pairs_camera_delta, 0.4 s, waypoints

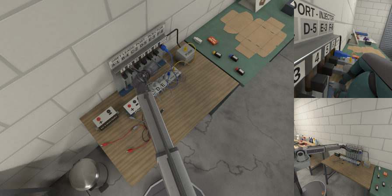R 11 -205 1145, -13 -17 98, 79 -62 0, 0, tips 17 38 121, 16 62 122, 7 33 70, -8 29 64, -17 31 57. Base. Camera 1949, -2 -43 -90

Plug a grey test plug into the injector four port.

position x=-5 y=-5 z=+3 rotation rx=+0.4 ry=+0.1 rz=+0.6 thumb thumb_x=-1 thumb_y=+8 thumb_z=-3 index index_x=+1 index_y=-8 index_z=-2 middle middle_x=+0 middle_y=+0 middle_z=+0 ring ring_x=+0 ring_y=+0 ring_z=-1 little little_x=+1 little_y=+0 little_z=+0 | base forward=+0 left=+0 turn_left=+0.0
